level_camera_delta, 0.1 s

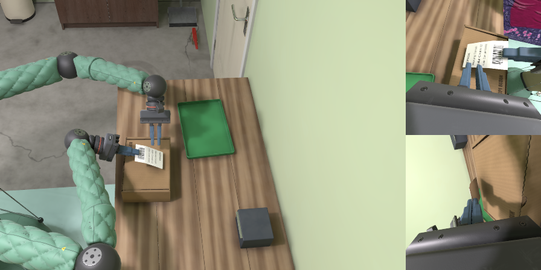R -175 1231 843, 94 34 4, -34 94 -2, 0. L -105 1238 899, 4 71 -70, -100 0 -6, 12. Base. Camera 1382, 5 80 60, 100 -6 0

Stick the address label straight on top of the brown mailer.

R492524500500500500502 L506525463500501500500 B500500500
